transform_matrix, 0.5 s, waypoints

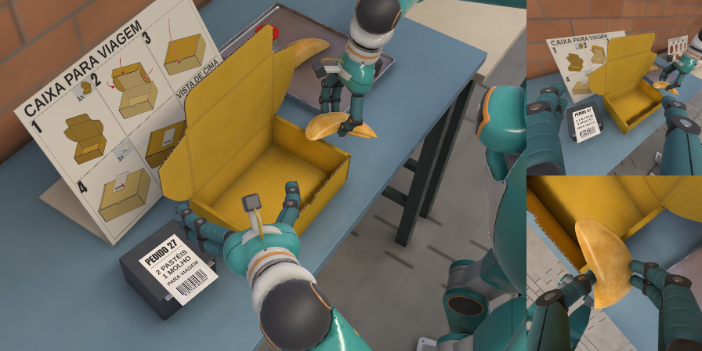R 421 -80 120, 17 15 -98, 57 -82 -2, 41, tips 0 -29 145, 12 28 147, -12 29 147. L 487 293 311, 51 -76 -39, -82 -57 3, 126, tips 0 75 145, 12 -74 147, -12 -74 147. Base. Camera 313 773 1013, 18 -60 -78, -96 -29 0
right matrix: 0.802 0.574 0.167 0.421 0.556 -0.819 0.145 -0.080 0.220 -0.024 -0.975 0.120; gripper: 0.041; thumb: 0.000 -0.029 0.145; index: 0.012 0.028 0.147; middle: -0.012 0.029 0.147
left matrix: 0.244 -0.823 0.514 0.487 -0.308 -0.568 -0.763 0.293 0.920 0.028 -0.391 0.311; gripper: 0.126; thumb: 0.000 0.075 0.145; index: 0.012 -0.074 0.147; middle: -0.012 -0.074 0.147
base: 0.000 0.000 0.000

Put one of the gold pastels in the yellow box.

right matrix: 0.935 0.309 0.172 0.492 0.300 -0.951 0.078 -0.001 0.187 -0.021 -0.982 0.125; gripper: 0.038; thumb: 0.000 -0.028 0.145; index: 0.012 0.027 0.147; middle: -0.012 0.028 0.147
left matrix: 0.244 -0.823 0.514 0.487 -0.307 -0.568 -0.764 0.294 0.920 0.028 -0.391 0.311
